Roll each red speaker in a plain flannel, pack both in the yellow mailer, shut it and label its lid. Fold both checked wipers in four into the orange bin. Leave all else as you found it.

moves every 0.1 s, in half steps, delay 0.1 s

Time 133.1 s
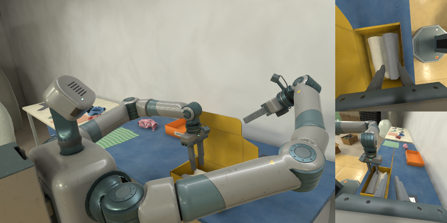C518 R569599501445557561574500567025e566588390 L514653511503600498426501433044e439589556

L460428575481500484500
L455440581481500484500
L454450580484500484496
L459464571486500488500e418506534
L466474556489500491500
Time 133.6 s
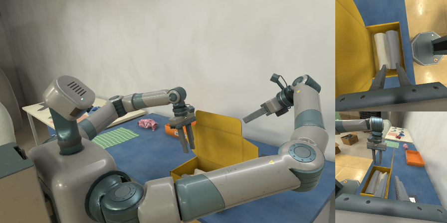C518 R569599501445558561574500567025e566588390 L507639525513598486426500433035e420588565

L478484538
hold
hold
L497498500
hold
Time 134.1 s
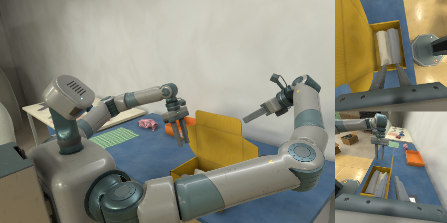C518 R569599501445558561574500567025e566588389 L502636533517597481426500433035e410588568

hold
hold
L515504487506500501507
L533512474510500503517
L555524456515500504500
L569536446519498506508
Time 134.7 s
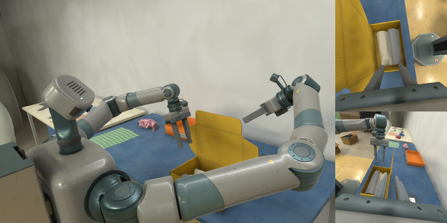C518 R568598501445558560574500567025e566588390 L505637531516597483426501433052e413588567

L574546445522498507500
L573552448522498507505
L565560456523498508500e598502445
L556564465522498507500
L547568476521500505500
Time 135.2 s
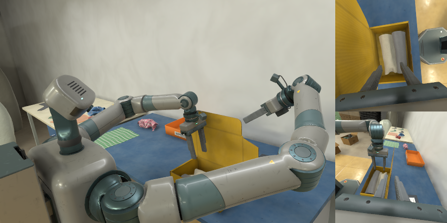C518 R569599501445558561574500567025e566588390 L520647521511599498427506432065e433588559

L538572485518500504500
L533582491
L528590495
L522598499
L516600501e519556489
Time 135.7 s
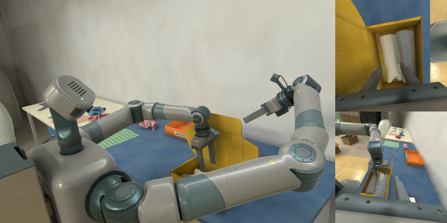C518 R569599501445558561574500567025e566588390 L528663518507600507426510433065e446593551

Re500504510 L511594505e513554491
L508582504
L505566504
L502550503
L498532501
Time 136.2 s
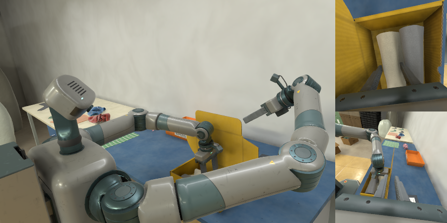C518 R569599501445558561574500567025e566589390 L530681519507599507426510433065e448603550

L498514501
hold
hold
hold
L497502500500500500471
hold
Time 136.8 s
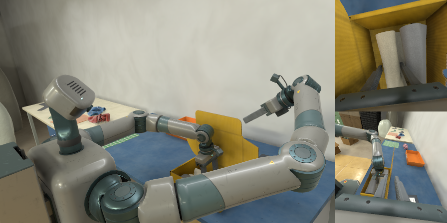C518 R569599501445557561574500567025e566589390 L531683519507599507426510433065e448606549

hold
hold
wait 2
L497490502
L497478502
L497458502
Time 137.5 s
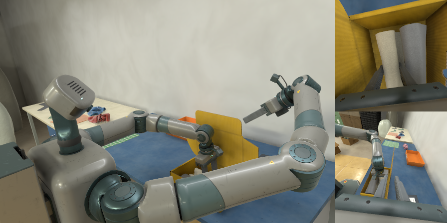C518 R569599501445557561574500567025e566589390 L530683519507599507426510433051e448606549

L497442500
L496432498
L495428496498500501500
L492428496
L492430496496500505500e502460496
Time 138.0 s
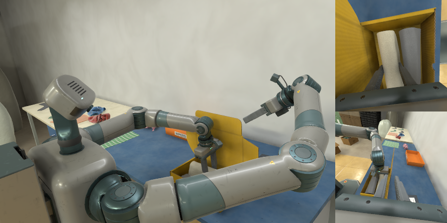C518 R569598501445557561574500567025e566589390 L530672519507600507426510433051e448601550

Re498494504 L491430494496500505500
L491432494496500505500
L491428494496500505500
L491432494496500505500
L491434494495500503500
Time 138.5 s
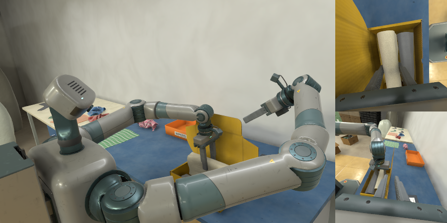C518 R569598501445558561574500567025e566587389 L529659518504600504426506433051e448592549

L491434494495500503500
L491436494495500503500
L489442495496500505500
L492452496
L495462496
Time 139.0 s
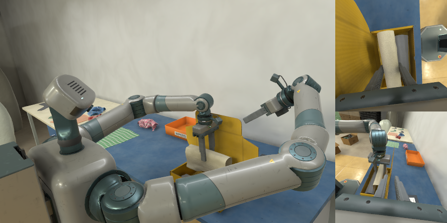C518 R569599501445557561574500567025e566588389 L528647517501600501426501433051e448586549

L496476498498500501500
hold
hold
hold
hold
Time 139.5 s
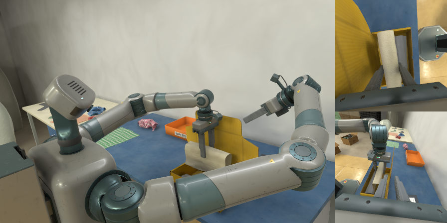C518 R569599501445557561574500567025e566588389 L528643517500600500426500433051e449584548

hold
hold
hold
hold
hold
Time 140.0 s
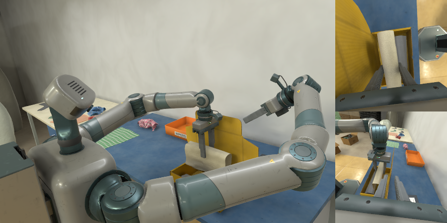C518 R569599501445557561574500567025e566588389 L528643517500600500426500433051e449584548

hold
hold
hold
hold
L494476502
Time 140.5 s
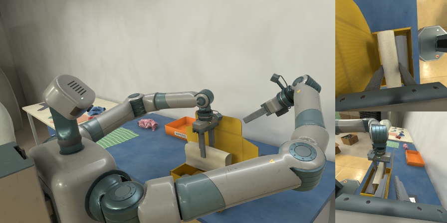C518 R569599501445557561574500567025e566588389 L528643517500600500426500433051e449584548

L492454503
L487430509
L483422514
L476438525
L470458534
